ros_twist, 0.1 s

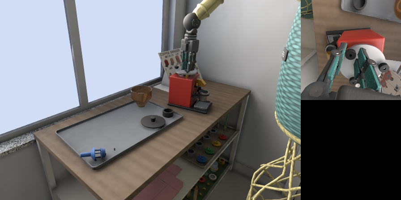R 562 -440 1034, 0 0 -100, 90 -43 0, 29. Base. Camera 301 628 1327, 38 -83 -42, -91 -42 1

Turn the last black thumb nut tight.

twist: {linear: {x: 0.000, y: 0.000, z: 0.000}, angular: {x: 0.00, y: 0.00, z: 1.97}}
gripper: {position: 0.029}
cmd_vel: {linear: {x: 0.000, y: 0.000}, angular: {z: 0.00}}
